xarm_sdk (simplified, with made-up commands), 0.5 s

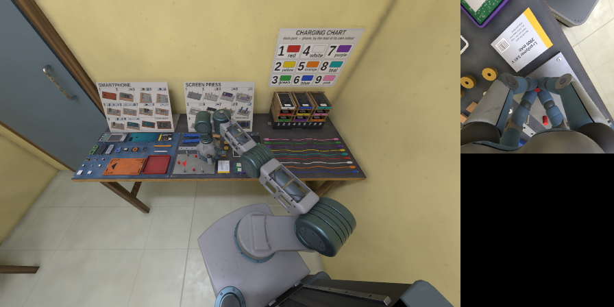R 484 9 43, 0 -1 -100, 32 95 -1, 7, tips 0 -13 158, 13 0 158, 0 13 158, -13 0 158. Base. Head -27 52. Camera 7 129 716, 55 -28 -79, -45 -89 0
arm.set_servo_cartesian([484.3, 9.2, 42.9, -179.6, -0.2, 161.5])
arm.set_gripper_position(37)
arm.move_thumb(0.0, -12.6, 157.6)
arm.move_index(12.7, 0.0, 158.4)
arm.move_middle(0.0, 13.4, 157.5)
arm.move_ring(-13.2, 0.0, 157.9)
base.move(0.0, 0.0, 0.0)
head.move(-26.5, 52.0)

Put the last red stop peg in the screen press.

arm.set_servo_cartesian([484.7, 9.0, 33.7, -179.6, -0.2, 161.5])
arm.set_gripper_position(0)
arm.move_thumb(0.0, -4.4, 153.4)
arm.move_index(-1.8, 0.0, 150.8)
arm.move_middle(0.0, 1.2, 151.0)
arm.move_ring(0.1, 0.0, 150.7)
base.move(0.2, 0.0, 0.0)
